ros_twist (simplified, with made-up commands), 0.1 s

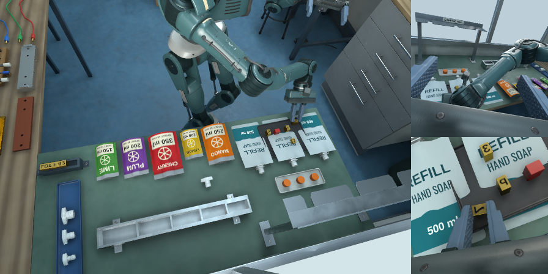R 521 -50 35, 43 -48 -76, -75 -67 0, 19. L 389 138 342, 42 -90 -7, -90 -43 2, 110. Base. Camera 491 -722 879, -22 38 -90, 78 63 8

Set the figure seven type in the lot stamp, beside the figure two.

right_twist: {linear: {x: 0.000, y: -0.001, z: 0.050}, angular: {x: 0.00, y: 0.00, z: 0.00}}
right_gripper: {position: 0.000}
left_twist: {linear: {x: 0.000, y: 0.000, z: 0.000}, angular: {x: 0.00, y: 0.00, z: 0.00}}
left_gripper: {position: 0.110}
cmd_vel: {linear: {x: 0.000, y: 0.000}, angular: {z: 0.00}}
